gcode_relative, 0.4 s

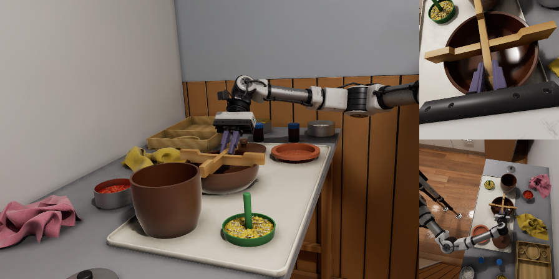R 756 304 78, -28 70 -66, 93 38 0, 13. Camera 92 984 375, 71 -66 -26, -69 -71 -8

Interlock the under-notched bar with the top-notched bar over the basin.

G91 G1 X-0.1 Y0.1 Z0.0 A-0.2 B-0.4 C-0.1 S40.2
